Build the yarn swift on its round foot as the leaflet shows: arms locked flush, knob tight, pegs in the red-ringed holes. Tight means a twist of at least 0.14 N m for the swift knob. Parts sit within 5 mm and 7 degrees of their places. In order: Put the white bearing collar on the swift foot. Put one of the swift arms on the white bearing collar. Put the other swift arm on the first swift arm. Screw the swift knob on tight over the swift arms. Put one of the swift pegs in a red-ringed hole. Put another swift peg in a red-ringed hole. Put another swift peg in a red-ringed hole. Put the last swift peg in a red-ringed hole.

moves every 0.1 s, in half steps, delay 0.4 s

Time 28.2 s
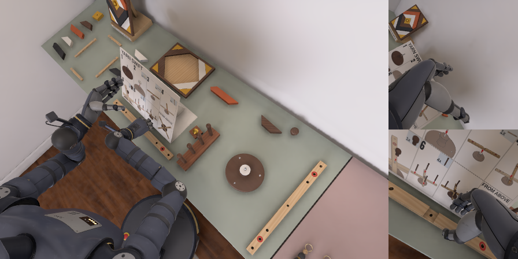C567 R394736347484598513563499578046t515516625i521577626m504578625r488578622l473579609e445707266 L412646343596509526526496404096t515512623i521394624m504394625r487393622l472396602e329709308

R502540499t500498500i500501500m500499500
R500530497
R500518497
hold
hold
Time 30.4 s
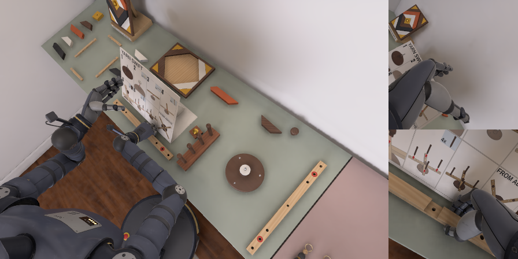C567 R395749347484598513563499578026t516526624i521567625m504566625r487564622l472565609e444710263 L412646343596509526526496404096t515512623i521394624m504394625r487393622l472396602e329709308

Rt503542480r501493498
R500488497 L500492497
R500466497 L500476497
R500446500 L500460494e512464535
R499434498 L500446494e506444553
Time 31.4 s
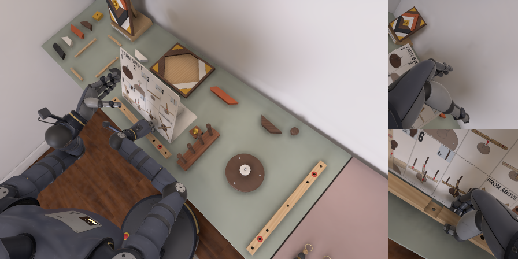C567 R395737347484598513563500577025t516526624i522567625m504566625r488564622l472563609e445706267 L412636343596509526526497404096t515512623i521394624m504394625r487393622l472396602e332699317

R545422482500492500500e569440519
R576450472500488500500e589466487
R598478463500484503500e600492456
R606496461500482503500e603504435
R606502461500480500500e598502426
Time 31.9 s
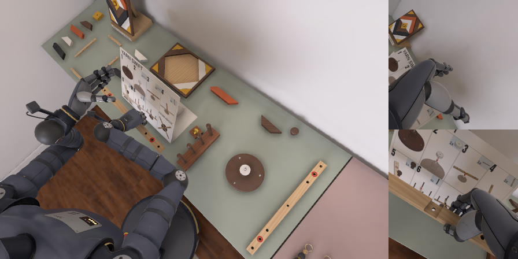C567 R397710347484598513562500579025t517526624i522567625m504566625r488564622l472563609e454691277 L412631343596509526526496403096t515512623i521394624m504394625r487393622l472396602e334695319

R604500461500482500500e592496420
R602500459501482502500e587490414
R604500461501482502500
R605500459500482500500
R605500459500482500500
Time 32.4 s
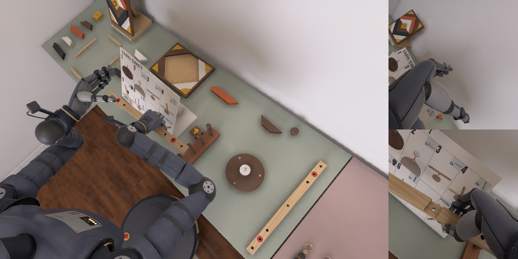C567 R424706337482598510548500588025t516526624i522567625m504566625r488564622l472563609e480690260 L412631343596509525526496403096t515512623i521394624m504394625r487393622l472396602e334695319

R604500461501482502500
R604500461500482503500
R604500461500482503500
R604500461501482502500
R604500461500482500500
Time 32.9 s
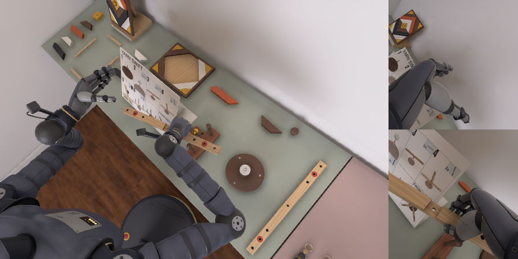C567 R452706327480598507533500595025t517526624i522567625m504566625r488564622l472563609e500684233 L412631343596509525526496403096t515512623i521394624m504394625r487393622l472396602e334695319

R604500461500482500500
R604498461501482502500
R604500461501482502500
R604500461501482502500
R602500459500482500500
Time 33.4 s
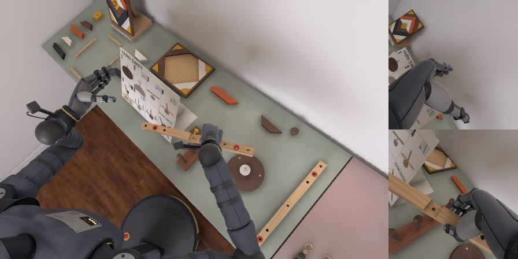C567 R481706317478597503516500599025t517526624i522567625m504566625r488564622l472563609e507674211 L412631343596509525526497403096t515512623i521394624m504394625r487393622l472396602e334695319

R602500459498482501500
R595510463498482501500
R583526468501484502500e499512527
R557544474500488500500
R525554486
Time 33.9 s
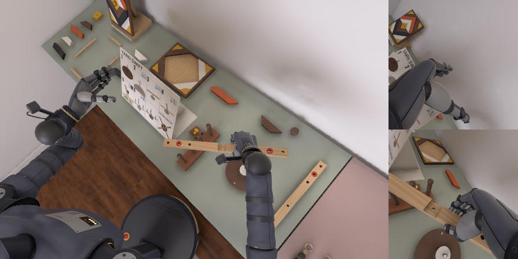C567 R509705307477597500499500600025t517526624i522567625m504566625r488564622l472563609e509668203 L412631343596509526526497403096t515512623i521394624m504394625r487393622l472396602e334695319

R502548496
R496524498
R497504497
hold
hold
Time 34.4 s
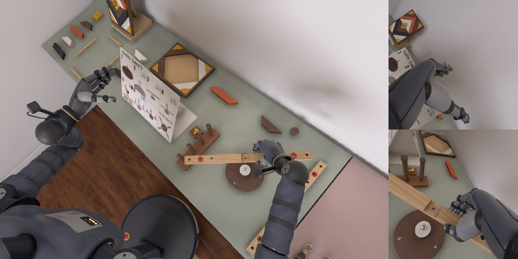C567 R525715301476597497488500599025t517526624i522567625m504566625r488564622l472563609e508671205 L412631343596509526526497403096t515512623i521394624m504394625r487393622l472396602e334695319

hold
hold
Rt502542480i498475490 L498500494
hold
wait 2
R499506477504498502500
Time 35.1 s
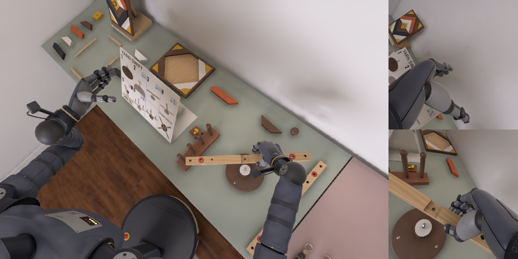C567 R525717301476597497489500599025t516526624i522567625m504566625r488564622l472563609e508671205 L412631343596509526526496404096t515512623i521394624m504394625r487393622l472396602e335695319

R500512457507496502500 L497502497
R502522456507496502500
R499526469
R500520484503498503500
hold
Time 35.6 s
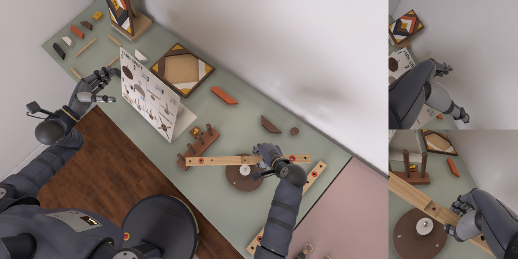C567 R525718297476597499487498599025t516526624i520567625m504566625r488563622l472563609e508670201 L412631343596509526526496403096t515512623i521394624m504394625r487393622l472396602e334695319

hold
hold
hold
Rt501542481
R496500495
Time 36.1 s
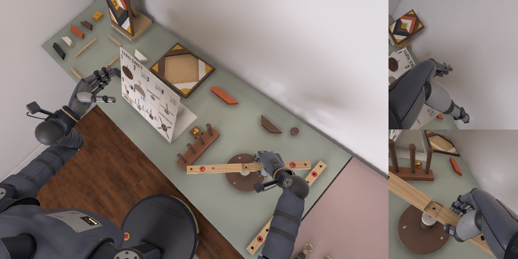C567 R525722294474597501486495599025t516526624i520567625m504566625r488563622l472563609e508670198 L412631343596509526526496403096t515512623i521394624m504394625r487393622l472396602e334695319

hold
hold
hold
R499500496500502500500
R499504496497502500500
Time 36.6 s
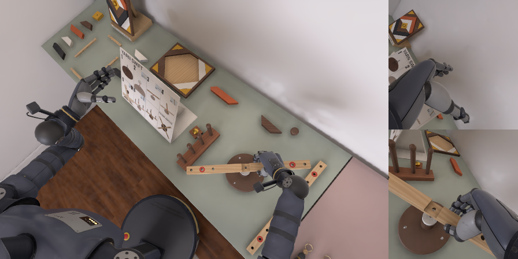C567 R525722293475597501485495599025t516526624i520567625m504566625r488563622l472563609e508669197 L412631343596509526526496403096t515512623i521394624m504394625r487393622l472396602e334695319

R499510496
R497514497
hold
hold
R499500496
hold
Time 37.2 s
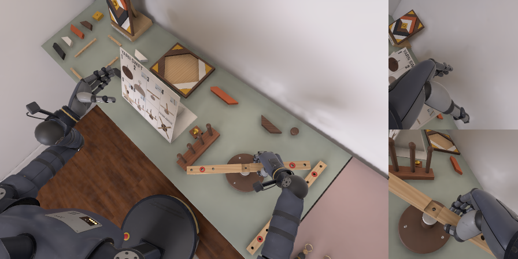C567 R525724293475597500486497599025t516526624i520567625m504566625r488563622l472563609e508670198 L412631343596509526526496403096t515512623i521394624m504394625r487393622l472396602e334695319

R497502497
R497512497
R499526496
R499532496
R499530496
R500518497
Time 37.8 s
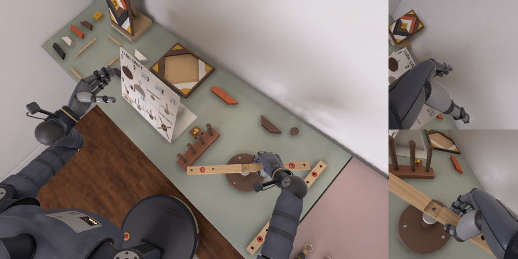C567 R525725293475597500486497599025t516526624i520567625m504566625r488563622l472563609e507671198 L412631343596509526526496403096t515512623i521394624m504394625r487393622l472396602e334695319

hold
R497498497
Rt500542481
R499500496t499533488i500480493m500491497r500495499
Rt499512497i500493498m500497499r500498500
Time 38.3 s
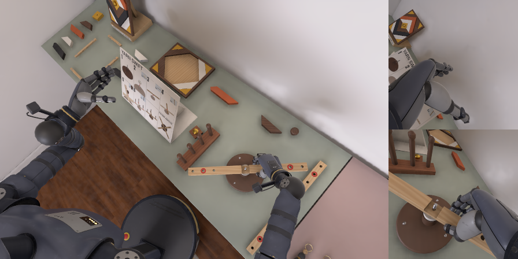C567 R525731293475597499486497599025t516526624i520567625m504566625r488564622l472563609e507674199 L412631343596509526526496403096t515512623i521394624m504394625r487393622l472396602e334695319

R499498496t500499500i500501500m500501500r500501500l500501500
R499496496t500498500i500502500m500502500r500502500l500503500
R499494496t500497500i500503500m500503500r500503500l500504500
R497484497t500497500i500504500m500504500r500504500l500505500
R497470497t500492500i500509500m500509500r500511500l500512500
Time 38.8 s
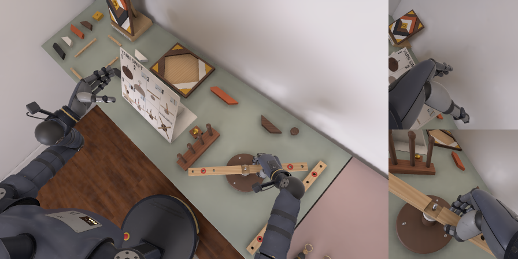C567 R525731293475597500486497599028t516524624i521568625m504566625r487564622l472563609e507673199 L412631343596509526526496403096t515512623i521394624m504394625r487393622l472396602e334695319

R499456496t500494500i500506500m500507500l500512500
R499450496t499497500i500503500
R497456497
R499466496 L500500497
R499482496
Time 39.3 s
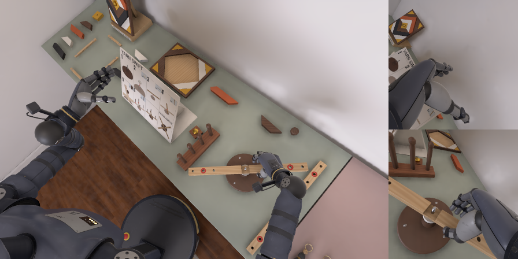C567 R525724293475597500486497599044t516517624i521577625m504575625r487575622l472576610e507671198 L412631343596509526526496403096t515512623i521394624m504394625r487393622l472396602e334695319

hold
hold
hold
hold
hold
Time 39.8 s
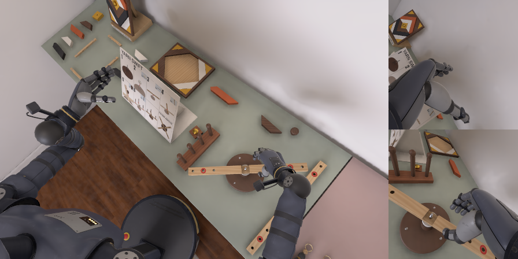C567 R525716293475597500486497599044t515517624i521577625m504576625r487577622l472579610e508668197 L412631343596509526526496403096t515512623i521394624m504394625r487393622l472396602e334695319

Re497522518
Re493536519
Re489546520
Re487550525
Re485554529
Re484554530
Re482552534
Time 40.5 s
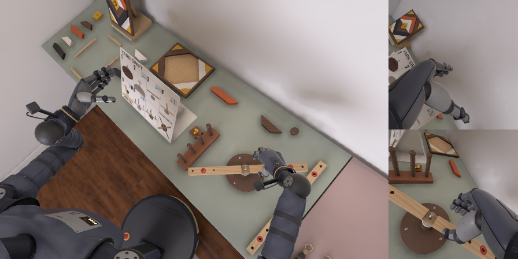C567 R525716294475597500486497599044t515517624i521577625m504576625r487577622l472579610e507672198 L412631343596509526526496403096t515512623i521394624m504394625r487393622l472396602e334695319

Re483544533
hold
hold
hold
R502502490500508500500
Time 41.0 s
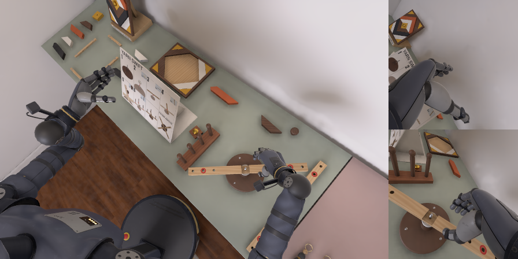C567 R525717293474597500486497599044t515517624i521577625m504576625r487577622l472579610e502684202 L412631343596509526526496403096t515512623i521394624m504394625r487393622l472396602e334695319

R504506483500520500500
R506510476500528500500
R508510472500534500500
R509510471499536498500
R506512471500536500500
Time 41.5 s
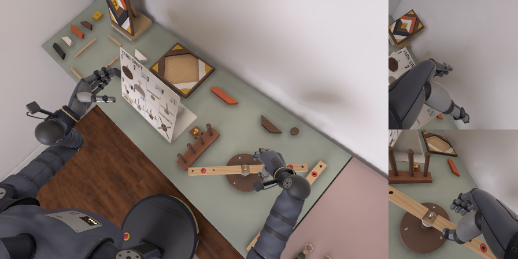C567 R526717292475597501493497600044t515517624i521577625m504576625r487577622l472579610e502685199 L412631343596509526526496403096t515512623i521394624m504394625r487393622l472396602e334695319

R506512471500536500500
R508510472498538501500
R508510472498536501500
R508512472500536500500
R508512472499536498500
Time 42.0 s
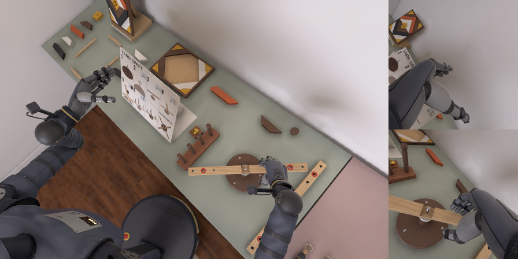C567 R528720286477597509526497596044t515517624i521577625m504576625r487577622l472579610e499683185 L412631343596509525526497403096t515512623i521394624m504394625r487393622l472396602e334695319

R508510472497536500500
R506510474498536501500
R506510474500536500500
R508510472500536500500
R508510472500536500500
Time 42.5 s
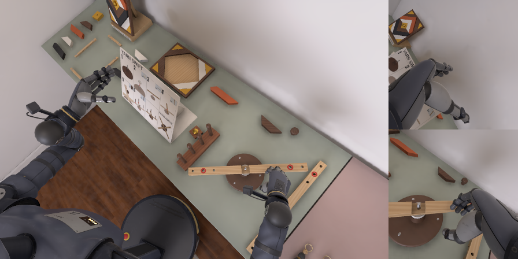C567 R532722279481597515558499581044t515517624i521577625m504576625r487577622l472579610e494686177 L412631343596509526526497403096t515512623i521394624m504394625r487393622l472396602e334695319

R508512472497536500500
R507510475497536500500
R507510475500536500500
R509510474500536500500
R508512472497536500500
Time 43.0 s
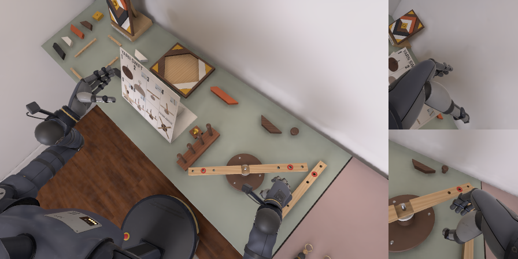C567 R534725272487597521582499557044t515517624i521577625m504576625r487577622l472579610e488692173 L412631343596509526526497403096t515512623i521394624m504394625r487393622l472396602e334695319

R506512474497536500500
R507510475498536501500
R507512475498536501500
R507512475499536498500
R507512475499536498500
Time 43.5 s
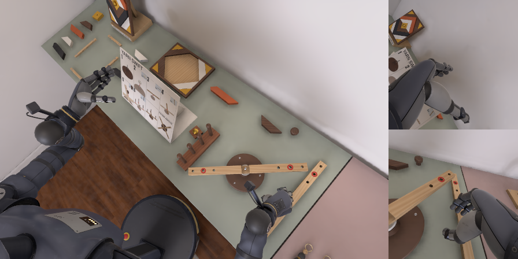C567 R537727266494597523597500525044t515517624i521577625m504576625r487577622l472579610e484697173 L412631343596509526526497403096t515512623i521394624m504394625r487393622l472396602e334695319

R509510474498536501500e504510523
R509512474498536501500e505508524
R507512475500536500500e505512527
R507512475500536500500
R507510475498536501500
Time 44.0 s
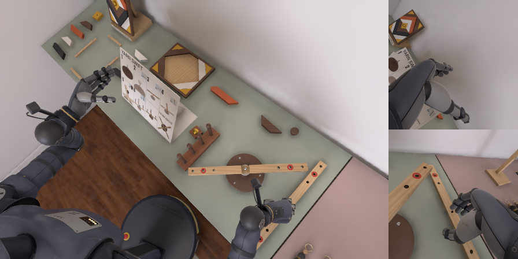C567 R540730260502597523600500491044t515517624i521577625m504576625r487577622l472579610e481702176 L412631343596509526526496403096t515512623i521394624m504394625r487393622l472396602e334695319

R507510475498538501500
R507512475497536500500
R507512475497534500500
R507510478500530500500
R505506485500522500500
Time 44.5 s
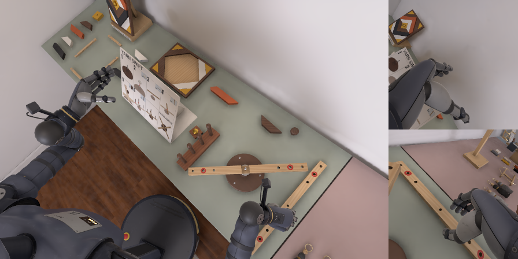C567 R542732253509597520590500457044t515517624i521577625m504576625r487577622l472579610e480706181 L412631343596509526526496403096t515512623i521394624m504394625r487393622l472396602e334695319

R503504492500512500500
hold
hold
hold
hold
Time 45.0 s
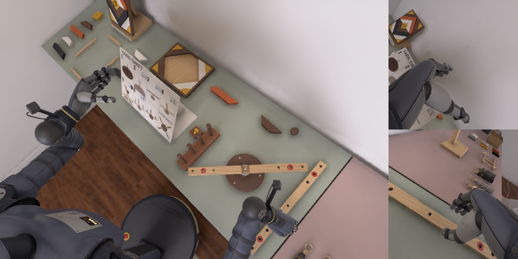C567 R545734249514598517578500437044t515517624i521577625m504576625r487577622l472579610e480708186 L412631343596509526526496403096t515512623i521394624m504394625r487393622l472396602e335695319

hold
R500502497
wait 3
R502524499498500501500t500504500i500498500r500499500l500499500e504500510
R504546499t501508499i500496499m500498500e499504511
R504554499t500501500i500499500m500499500e495508512
R502552499e493510514
R500544497
R499534498
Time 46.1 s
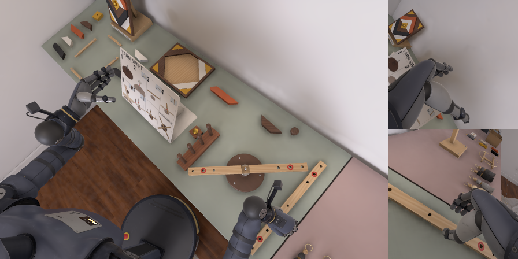C567 R545738249513598516578500437042t515519624i521576625m504576625r487576622l472579610e479709186 L412631343596509526526496403096t515512623i521394624m504394625r487393622l472396602e334695319

R499520498
hold
hold
hold
Rt500505500i500495500m500496500r500494500l500496500
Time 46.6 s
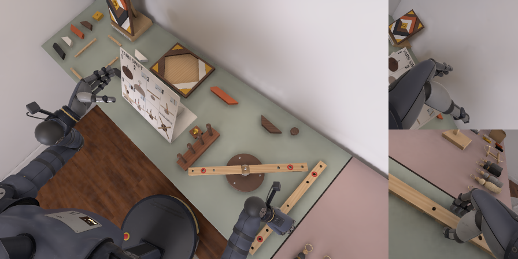C567 R546749249513598516578500437041t515519624i521575625m504575625r487576622l472578610e477711187 L412631343596509526526497403096t515512623i521394624m504394625r487393622l472396602e334695319

hold
Ri500495500m500496500r500494500l501496500
Rt500504500i500495500m500496500r500494500l501496500
Rt500504500i500495500m500496500r500494500l500496500
Rt500499500i500497500m500496500r500494500l500496500
Ri501500500m500496501r500494500l500495500
Rm500496500r500499499l500495500
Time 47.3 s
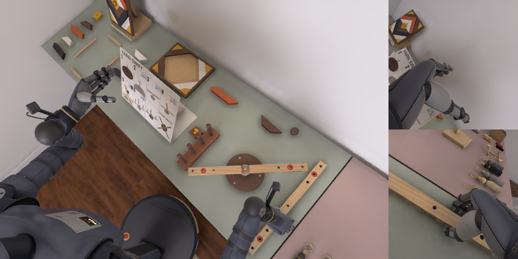C567 R546749249513598516578500437032t515523624i521570625m504571625r487569622l472574610e477711187 L412631343596509526526496403096t515512623i521394624m504394625r487393622l472396602e334695319

Rm500495500l500494500
Rt500503500i500498500m500499500r500498499l500495500
Rt501520495i499489497m500495498
Rt503536487i499481494m501491496r500496499
Rt505546479i499476491m501487494r501494498
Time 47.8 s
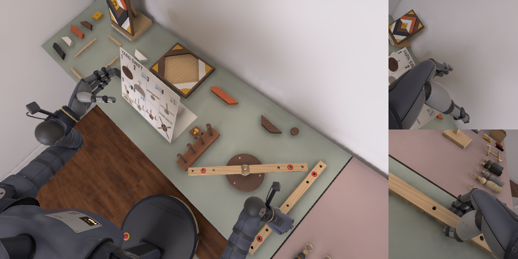C567 R546749249513598516578500437031t515521625i521569626m504565626r487564622l472567610e477711187 L412631343596509526526497403096t515512623i521394624m504394625r487393622l472396602e334695319

Rt505544480r501493498
Rt505544479i499475490m500485494l500499500
hold
hold
R499480498
